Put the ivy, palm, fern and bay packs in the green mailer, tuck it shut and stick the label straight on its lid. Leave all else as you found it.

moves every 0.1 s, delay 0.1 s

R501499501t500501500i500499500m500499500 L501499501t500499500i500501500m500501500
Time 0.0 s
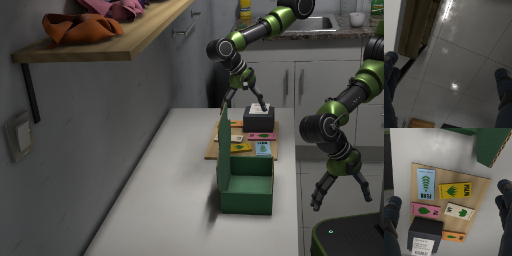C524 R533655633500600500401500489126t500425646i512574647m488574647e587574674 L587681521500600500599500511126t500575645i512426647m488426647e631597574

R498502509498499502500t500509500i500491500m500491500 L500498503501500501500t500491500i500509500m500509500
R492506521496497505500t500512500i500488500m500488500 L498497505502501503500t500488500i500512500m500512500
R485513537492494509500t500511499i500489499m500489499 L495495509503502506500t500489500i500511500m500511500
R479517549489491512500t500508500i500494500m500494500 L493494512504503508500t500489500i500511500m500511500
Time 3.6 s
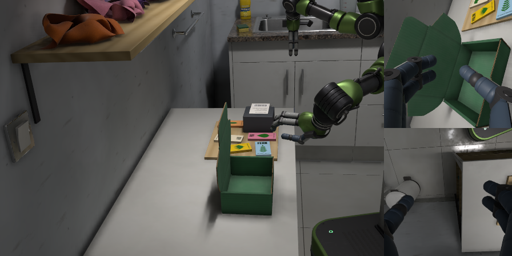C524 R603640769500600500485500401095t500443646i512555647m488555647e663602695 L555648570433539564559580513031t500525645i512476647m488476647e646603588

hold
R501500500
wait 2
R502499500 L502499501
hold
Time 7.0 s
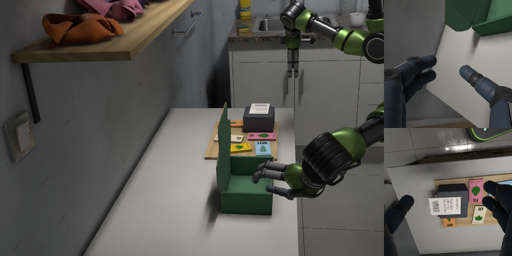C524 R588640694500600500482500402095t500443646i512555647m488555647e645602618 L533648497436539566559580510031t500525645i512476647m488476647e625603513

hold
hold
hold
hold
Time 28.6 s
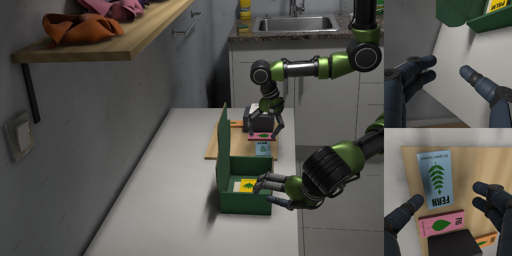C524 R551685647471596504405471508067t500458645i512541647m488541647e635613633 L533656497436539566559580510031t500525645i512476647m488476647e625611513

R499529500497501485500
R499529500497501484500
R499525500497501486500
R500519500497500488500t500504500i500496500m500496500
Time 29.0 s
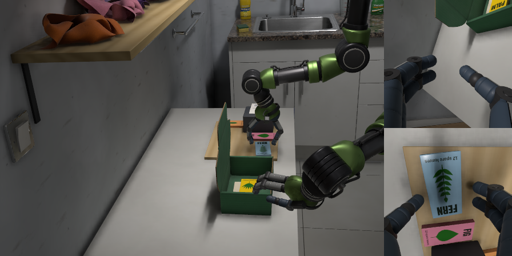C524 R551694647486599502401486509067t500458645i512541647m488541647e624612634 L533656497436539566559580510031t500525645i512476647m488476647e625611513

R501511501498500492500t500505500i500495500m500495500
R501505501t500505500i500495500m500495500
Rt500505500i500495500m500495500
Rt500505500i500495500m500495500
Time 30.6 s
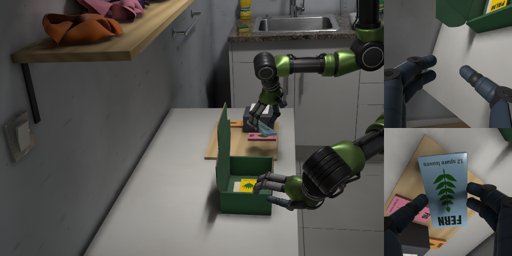C524 R550675643473596498423477441051t500465645i512532647m488532647e638612633 L533656497436539566559580510031t500525645i512476647m488476647e625611512

R496500483508452488500
R495500481507452489500
R494501477506452491500
R492502471505451492500
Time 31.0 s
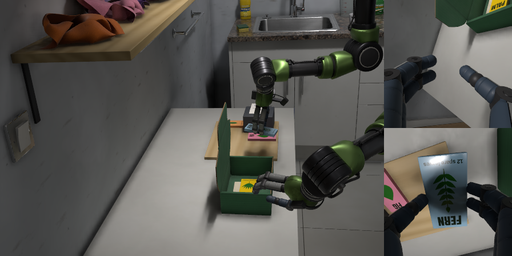C524 R549675636489599497468494405051t500464645i512532647m488532646e634613634 L533656497436539566559580510031t500525645i512476647m488476647e625611513

R489502460504451494500
R486502450503450496500
R484501442501452498500
R483500438500453499500
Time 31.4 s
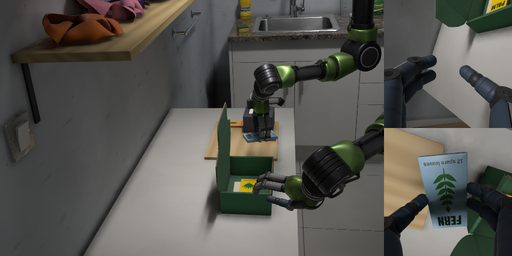C524 R546676623499600500528500404051t500464645i512532647m488532646e632613635 L533656497436539566559580510031t500525645i512476647m488476647e625611513

R483500435500455499500
R483501434499456500500
R483501434499457500500
R483501436499459500500
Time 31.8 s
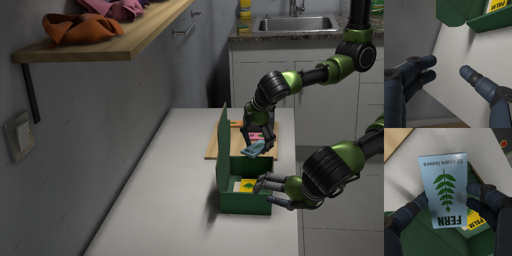C524 R540676600500600501575501434051t500464645i512532647m488532646e627613632 L533656497436539566559580510031t500525645i512476647m488476647e625611513

R485500444499464500500
R488500456498472500500
R493500473498483500500
hold
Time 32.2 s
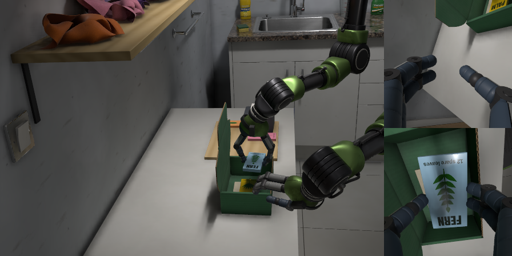C524 R536677579500600501597500475051t500464645i512532647m488532646e621612627 L533656497436539566559580510031t500525645i512476647m488476647e625611513

R500499498
hold
hold
R493506502
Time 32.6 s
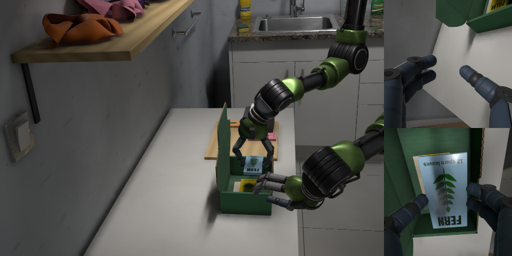C524 R535677576500600500598500481051t500464645i512532647m488532646e620612626 L533656497436539566559580510031t500525645i512476647m488476647e625611513

R485514503
R484525503
R490532503
R497535502
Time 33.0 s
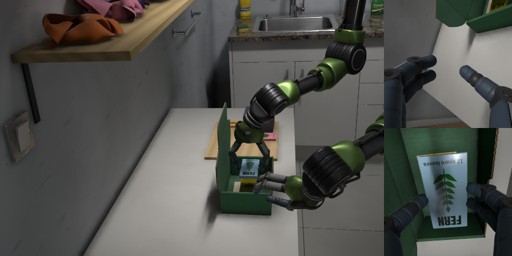C524 R531681576500600500598500481051t500464645i512532647m488532646e616611624 L533656497436539566559580510031t500525645i512476647m488476647e625611513

R500532501
R501526501
R501519501t500507499i500494499m500494499
R501510501t500502500i500498500m500498500
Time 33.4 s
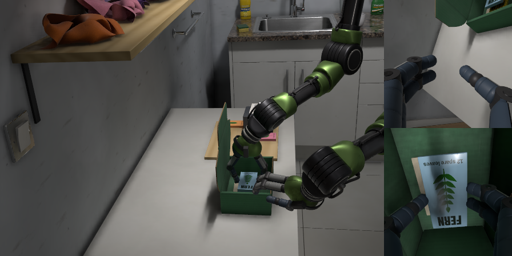C524 R530693577500600500598500481051t500464645i512532647m488532646e613611622 L533656497436539566559580510031t500525645i512476647m488476647e625611513

R501504500t500499500i500501500m500501500
Rt500498500i500502500m500502500
R501500501500499500500t500497500i500503500m500503500
Rt500496500i500504500m500504500
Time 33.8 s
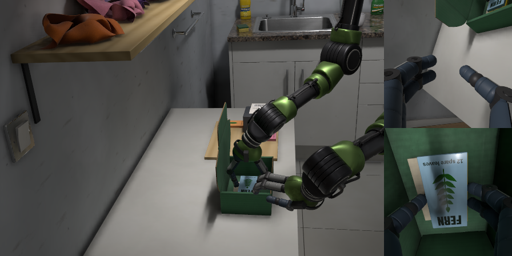C524 R530696577500600500598500481055t500462646i512534647m488534647e613610621 L533656497436539566559580510031t500525645i512476647m488476647e625611513

Rt500495500i500507500m500506500
Rt500498500i500505500
hold
hold
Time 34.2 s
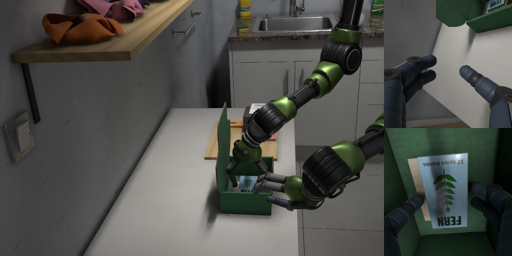C524 R530696577500600500598500482065t500458646i512540647m488540647e613610621 L533656497436539566559580510031t500525645i512476647m488476647e625611513

R501497500
R502487500
R504475501
R506463502500501500500
R507458506500502500500
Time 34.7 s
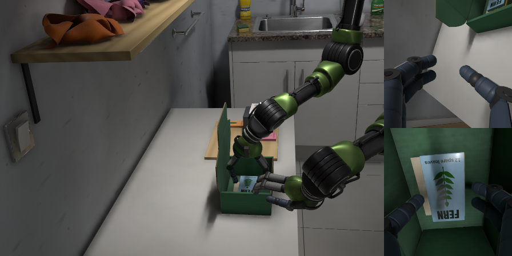C524 R530690577500600500598500481065t500458646i512540647m488540647e614611622 L533656497436539566559580510031t500525645i512476647m488476647e625611513

R510461518500506500500
R513469533500512500500
R517481548500517500500
R518491558500520500500
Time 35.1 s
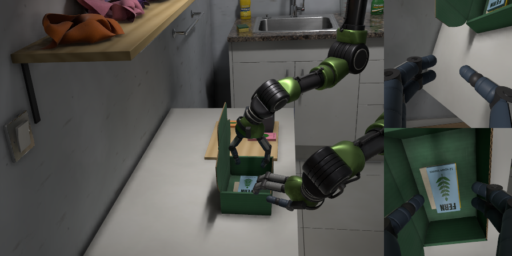C524 R534678584500600500596500472065t500458646i512540647m488540647e620612627 L533656497436539566559580510031t500525645i512476647m488476647e625611513

R519497563500522500500
R519499564500523500500
R518499563501523500500
R517499563501522500500
